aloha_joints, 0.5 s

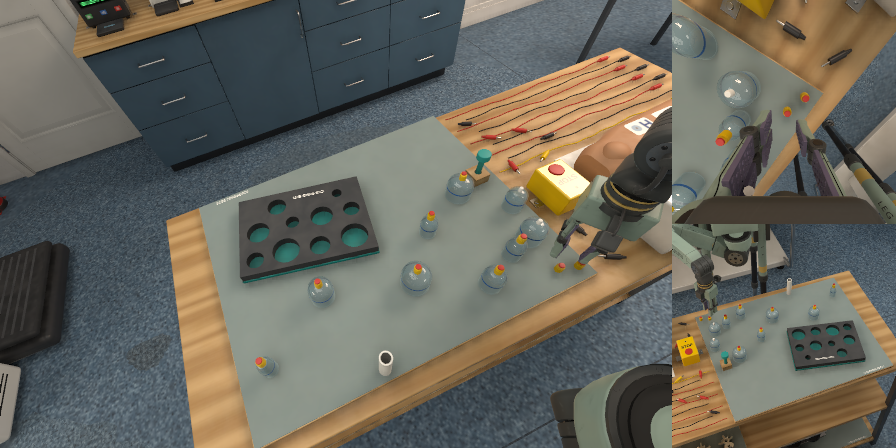R joints 108 111 -67 134 -60 91 -100, 480 -171 89, 0 0 -100, -77 -64 0, 31. Torso joints 571. Base. Camera 296 251 624, 57 -5 -82, -25 -96 -11
[1.886, 1.929, -1.166, 2.335, -1.040, 1.594, -1.739, 0.26, 0.571, 0.000, 0.000, 0.000]

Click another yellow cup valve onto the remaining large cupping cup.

[1.903, 1.900, -1.237, 2.381, -1.109, 1.550, -1.713, 0.26, 0.571, 0.000, 0.000, 0.000]
